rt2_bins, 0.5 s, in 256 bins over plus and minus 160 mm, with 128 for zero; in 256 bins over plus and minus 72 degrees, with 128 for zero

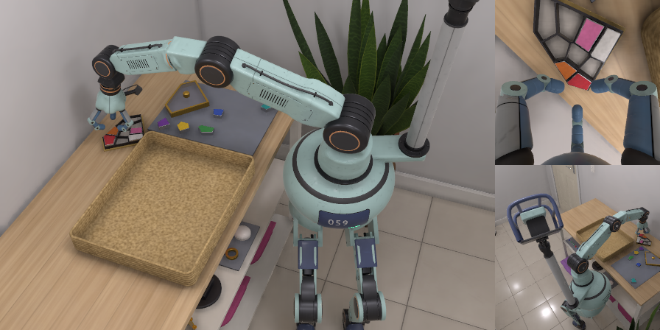R -259 -698 69, -5 -18 -98, 100 6 -6, 44, tips 0 -30 132, 26 15 133, -27 15 133. Base. Camera 1107 -228 1241, -71 -3 -71, 0 100 -4

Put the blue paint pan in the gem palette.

0 105 203 144 105 137 118 175 128 127 129 128 128 128 128 128 128 128 128 128
